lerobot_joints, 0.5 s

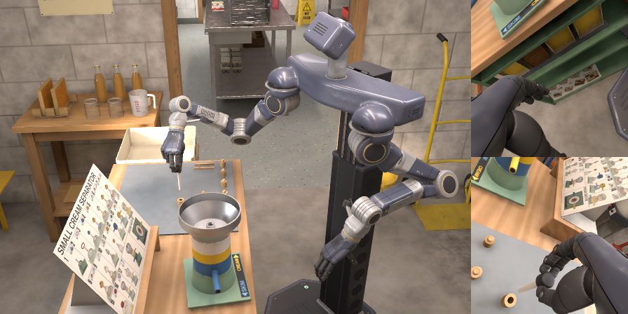R joints 75 50 -50 92 73 -97 -47, 442 -375 194, 0 0 -100, 71 71 0, 16, tips 15 30 124, 24 61 125, 7 62 125, -10 43 56, -22 41 51. L joints -28 -53 38 134 40 -67 -24, 204 252 51, -23 7 -97, -89 39 23, 96, tips 15 12 123, 21 -106 124, 4 -106 125, -13 -107 121, -28 -104 102. Torso joints 619. Base. Camera 1064 1042 1093, -46 -74 -49, -84 54 -2
{"right_j1.pos": 74.7, "right_j2.pos": 49.7, "right_j3.pos": -49.9, "right_j4.pos": 91.9, "right_j5.pos": 73.2, "right_j6.pos": -97.1, "right_j7.pos": -46.6, "right_grip.pos": 17, "right_thumb_x.pos": 15.3, "right_thumb_y.pos": 30.3, "right_thumb_z.pos": 124.2, "right_index_x.pos": 24.0, "right_index_y.pos": 61.4, "right_index_z.pos": 125.4, "right_middle_x.pos": 6.6, "right_middle_y.pos": 62.0, "right_middle_z.pos": 125.3, "right_ring_x.pos": -10.1, "right_ring_y.pos": 42.7, "right_ring_z.pos": 55.9, "right_little_x.pos": -21.8, "right_little_y.pos": 41.5, "right_little_z.pos": 50.9, "left_j1.pos": -28.5, "left_j2.pos": -53.1, "left_j3.pos": 38.2, "left_j4.pos": 133.8, "left_j5.pos": 40.5, "left_j6.pos": -66.7, "left_j7.pos": -23.6, "left_grip.pos": 100, "left_thumb_x.pos": 15.0, "left_thumb_y.pos": 12.1, "left_thumb_z.pos": 123.1, "left_index_x.pos": 21.1, "left_index_y.pos": -105.7, "left_index_z.pos": 124.2, "left_middle_x.pos": 4.0, "left_middle_y.pos": -106.2, "left_middle_z.pos": 125.3, "left_ring_x.pos": -12.8, "left_ring_y.pos": -106.7, "left_ring_z.pos": 121.2, "left_little_x.pos": -28.1, "left_little_y.pos": -104.4, "left_little_z.pos": 102.2, "t1.pos": 618.8, "forward.pos": 0.0, "left.pos": 0.0, "turn_left.pos": 0.0}

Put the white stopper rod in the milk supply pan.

{"right_j1.pos": 60.6, "right_j2.pos": 64.0, "right_j3.pos": -45.0, "right_j4.pos": 98.9, "right_j5.pos": 79.5, "right_j6.pos": -100.2, "right_j7.pos": -20.8, "right_grip.pos": 1, "right_thumb_x.pos": 16.4, "right_thumb_y.pos": 41.3, "right_thumb_z.pos": 121.0, "right_index_x.pos": 22.9, "right_index_y.pos": 56.2, "right_index_z.pos": 124.2, "right_middle_x.pos": 6.4, "right_middle_y.pos": 56.6, "right_middle_z.pos": 123.2, "right_ring_x.pos": -10.3, "right_ring_y.pos": 42.7, "right_ring_z.pos": 55.8, "right_little_x.pos": -21.4, "right_little_y.pos": 41.5, "right_little_z.pos": 50.7, "left_j1.pos": -28.5, "left_j2.pos": -53.1, "left_j3.pos": 38.2, "left_j4.pos": 133.8, "left_j5.pos": 40.5, "left_j6.pos": -66.6, "left_j7.pos": -23.6, "left_grip.pos": 100, "left_thumb_x.pos": 15.0, "left_thumb_y.pos": 12.1, "left_thumb_z.pos": 123.1, "left_index_x.pos": 21.1, "left_index_y.pos": -105.7, "left_index_z.pos": 124.2, "left_middle_x.pos": 4.0, "left_middle_y.pos": -106.2, "left_middle_z.pos": 125.3, "left_ring_x.pos": -12.7, "left_ring_y.pos": -106.7, "left_ring_z.pos": 121.2, "left_little_x.pos": -28.1, "left_little_y.pos": -104.4, "left_little_z.pos": 102.2, "t1.pos": 619.1, "forward.pos": 0.1, "left.pos": 0.0, "turn_left.pos": 0.0}
